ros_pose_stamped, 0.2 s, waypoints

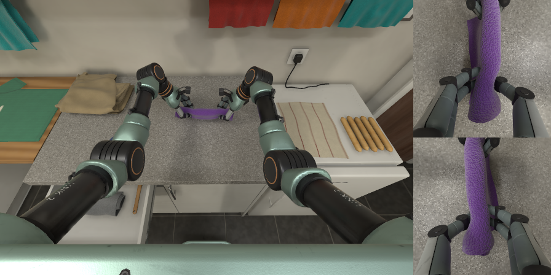R 660 -62 221, 14 47 -87, 99 -4 14, 14, tips 0 -20 145, 12 12 146, -12 10 146. L 668 76 222, 11 -47 -87, -99 4 -14, 12, tips 0 20 146, 12 -9 148, -12 -9 147. Base. Head 0 56. Camera 127 0 829, 55 0 -83, 0 -100 0
right_pose: {position: {x: 0.6596, y: -0.0623, z: 0.2214}, orientation: {x: -0.685, y: -0.683, z: -0.223, w: 0.118}}
right_gripper: {position: 0.0138}
right_thumb: {thumb_x: 0.0000, thumb_y: -0.0200, thumb_z: 0.1446}
right_index: {index_x: 0.0115, index_y: 0.0116, index_z: 0.1464}
right_middle: {middle_x: -0.0115, middle_y: 0.0103, middle_z: 0.1463}
left_pose: {position: {x: 0.6678, y: 0.0760, z: 0.2225}, orientation: {x: 0.660, y: -0.709, z: 0.216, w: 0.126}}
left_gripper: {position: 0.0120}
left_thumb: {thumb_x: 0.0000, thumb_y: 0.0200, thumb_z: 0.1461}
left_index: {index_x: 0.0115, index_y: -0.0087, index_z: 0.1477}
left_middle: {middle_x: -0.0115, middle_y: -0.0094, middle_z: 0.1470}
base: {forward: 0.0000, left: 0.0000, turn_left: 0.000}
head: {pan: 0.000, tilt: 0.980}

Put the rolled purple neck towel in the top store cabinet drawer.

right_pose: {position: {x: 0.6528, y: -0.0635, z: 0.2377}, orientation: {x: -0.679, y: -0.686, z: -0.233, w: 0.119}}
right_gripper: {position: 0.0005}
right_thumb: {thumb_x: 0.0000, thumb_y: -0.0116, thumb_z: 0.1418}
right_index: {index_x: 0.0115, index_y: 0.0044, index_z: 0.1439}
right_middle: {middle_x: -0.0115, middle_y: 0.0034, middle_z: 0.1436}
left_pose: {position: {x: 0.6587, y: 0.0758, z: 0.2385}, orientation: {x: 0.657, y: -0.707, z: 0.229, w: 0.126}}
left_gripper: {position: 0.0000}
left_thumb: {thumb_x: 0.0000, thumb_y: 0.0070, thumb_z: 0.1415}
left_index: {index_x: 0.0115, index_y: 0.0022, index_z: 0.1430}
left_middle: {middle_x: -0.0115, middle_y: 0.0000, middle_z: 0.1435}
base: {forward: -0.0001, left: 0.0000, turn_left: 0.000}
